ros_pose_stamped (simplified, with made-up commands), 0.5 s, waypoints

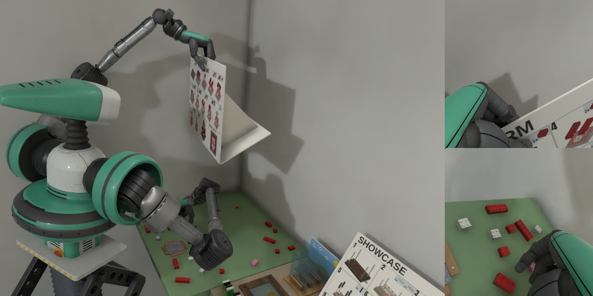R 417 -85 41, 0 3 -100, -5 100 3, 23, tips 15 20 125, 15 73 126, 7 43 74, -10 41 66, -21 39 59. L 454 -161 674, -10 -39 -92, -69 69 -22, 0, tips 15 -35 124, 21 -48 125, 4 -46 123, -12 -45 121, -28 -49 109. Base. Camera -543 -844 878, 79 48 -38, 53 -85 3
right_pose: {position: {x: 0.4170, y: -0.0848, z: 0.0411}, orientation: {x: -0.027, y: 1.000, z: 0.014, w: 0.002}}
right_gripper: {position: 0.0226}
right_thumb: {thumb_x: 0.0149, thumb_y: 0.0204, thumb_z: 0.1246}
right_index: {index_x: 0.0150, index_y: 0.0730, index_z: 0.1257}
right_middle: {middle_x: 0.0066, middle_y: 0.0431, middle_z: 0.0744}
right_ring: {ring_x: -0.0099, ring_y: 0.0406, ring_z: 0.0659}
right_little: {little_x: -0.0211, little_y: 0.0395, little_z: 0.0594}
left_pose: {position: {x: 0.4543, y: -0.1612, z: 0.6739}, orientation: {x: 0.356, y: -0.912, z: 0.166, w: 0.118}}
left_gripper: {position: 0.0000}
left_thumb: {thumb_x: 0.0151, thumb_y: -0.0349, thumb_z: 0.1242}
left_index: {index_x: 0.0211, index_y: -0.0480, index_z: 0.1247}
left_middle: {middle_x: 0.0041, middle_y: -0.0460, middle_z: 0.1230}
left_ring: {ring_x: -0.0118, ring_y: -0.0447, ring_z: 0.1208}
left_little: {little_x: -0.0276, little_y: -0.0491, little_z: 0.1092}
base: {forward: 0.0000, left: 0.0000, turn_left: 0.000}

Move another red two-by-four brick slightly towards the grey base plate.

right_pose: {position: {x: 0.4167, y: -0.0806, z: 0.0401}, orientation: {x: -0.028, y: 0.999, z: 0.016, w: 0.003}}
right_gripper: {position: 0.0208}
right_thumb: {thumb_x: 0.0149, thumb_y: 0.0234, thumb_z: 0.1246}
right_index: {index_x: 0.0150, index_y: 0.0699, index_z: 0.1257}
right_middle: {middle_x: 0.0066, middle_y: 0.0432, middle_z: 0.0746}
right_ring: {ring_x: -0.0099, ring_y: 0.0405, ring_z: 0.0656}
right_little: {little_x: -0.0208, little_y: 0.0395, little_z: 0.0596}
left_pose: {position: {x: 0.4531, y: -0.1618, z: 0.6750}, orientation: {x: 0.356, y: -0.912, z: 0.167, w: 0.117}}
left_thumb: {thumb_x: 0.0170, thumb_y: -0.0629, thumb_z: 0.1128}
left_index: {index_x: 0.0179, index_y: -0.0249, index_z: 0.1116}
left_middle: {middle_x: 0.0052, middle_y: -0.0350, middle_z: 0.1156}
left_ring: {ring_x: -0.0115, ring_y: -0.0432, ring_z: 0.1201}
left_little: {little_x: -0.0276, little_y: -0.0496, little_z: 0.1092}
base: {forward: 0.0000, left: -0.0001, turn_left: 0.000}
